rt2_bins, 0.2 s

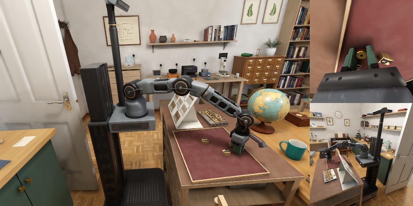R 610 -287 30, 0 -1 -100, -80 -60 0, 28. Base. Camera 153 -907 574, 3 93 -38, 100 -5 -3

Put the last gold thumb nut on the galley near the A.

0 128 128 128 128 128 128 213 128 128 128
